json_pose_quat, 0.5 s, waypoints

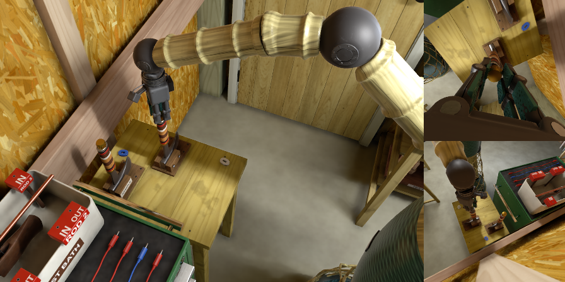R 879 61 292, 0 0 -100, 90 -44 0, 24. Camera 285 525 1215, 36 -43 -82, -76 -65 0
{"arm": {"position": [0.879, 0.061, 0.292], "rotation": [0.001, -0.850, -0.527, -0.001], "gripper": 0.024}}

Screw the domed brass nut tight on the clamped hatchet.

{"arm": {"position": [0.879, 0.062, 0.291], "rotation": [0.000, -0.598, -0.802, 0.002], "gripper": 0.035}}
